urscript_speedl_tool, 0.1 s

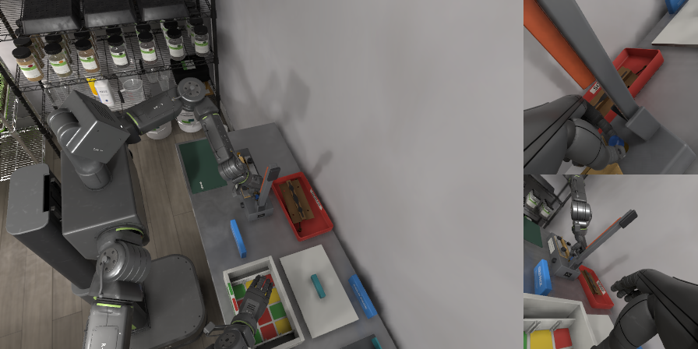R 42 937 266, 17 89 42, 34 -45 83, 81, tips 13 -11 103, 18 89 104, 3 89 105, -11 90 102, -24 88 86. L 53 1043 667, 0 100 0, -98 0 -18, 4, tips 13 -28 105, 13 -51 105, 6 -38 52, -9 -36 47, -18 -35 43. Base. Camera 1978, 5 80 59, 100 -7 0

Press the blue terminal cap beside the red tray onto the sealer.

speedl(in_tool([0.000, 0.000, 0.000, 0.00, 0.00, 0.00]), a=5) # right
rq_move(0) # right
set_thumb([0.000, 0.000, 0.000]) # right
set_index([0.000, 0.000, 0.000]) # right
set_middle([0.000, 0.000, 0.000]) # right
set_ring([0.000, 0.000, 0.000]) # right
set_little([0.000, 0.000, 0.000]) # right
speedl(in_tool([0.003, 0.001, -0.003, 0.00, 0.00, 0.00]), a=5) # left
rq_move(255) # left
set_thumb([-0.004, 0.060, 0.013]) # left
set_index([-0.010, -0.060, 0.010]) # left
set_middle([0.000, 0.000, 0.000]) # left
set_ring([0.000, 0.000, 0.000]) # left
set_little([0.000, 0.000, 0.000]) # left
set_base([0.000, 0.000, 0.00])
